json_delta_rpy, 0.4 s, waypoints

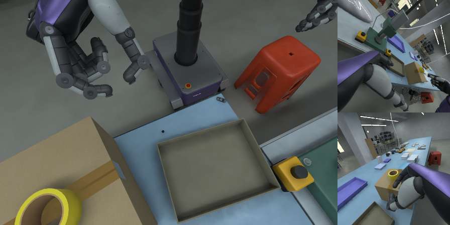R 715 -579 373, 71 13 -69, 22 -97 5, 13, tips 29 53 196, 30 109 198, 11 76 130, -17 71 115, -37 68 104. L 572 55 333, -12 -98 -17, -93 5 35, 168, tips 26 18 216, 37 -182 218, 7 -183 219, -22 -184 213, -49 -181 180. Camera 941 -565 669, -41 16 -90, 41 91 -2

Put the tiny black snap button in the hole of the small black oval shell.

{"right": {"position": {"x": 2.0, "y": 39.6, "z": 2.4}, "rotation": {"roll": -1.8, "pitch": 2.7, "yaw": -0.9}, "grip": 0.07, "thumb": {"thumb_x": 0.4, "thumb_y": 1.3, "thumb_z": -0.2}, "index": {"index_x": -0.1, "index_y": 0.0, "index_z": 0.2}, "middle": {"middle_x": -0.1, "middle_y": 0.5, "middle_z": 0.8}, "ring": {"ring_x": -0.1, "ring_y": 0.4, "ring_z": 0.3}, "little": {"little_x": -0.2, "little_y": 0.0, "little_z": 0.0}}, "left": {"position": {"x": 0.3, "y": 0.6, "z": -0.2}}}
